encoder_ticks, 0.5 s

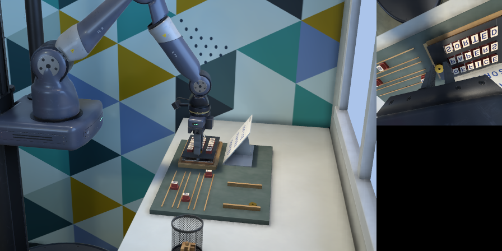R joints -10 55 89 1 35 -167, 505 77 76, 0 1 -100, 7 100 0, 21. Torso joints 531. Base. Camera 736 -1555 785, -15 92 -36, 99 17 2
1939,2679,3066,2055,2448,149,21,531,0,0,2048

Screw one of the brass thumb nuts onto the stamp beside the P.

1940,2683,3067,2054,2442,148,11,531,0,0,2048
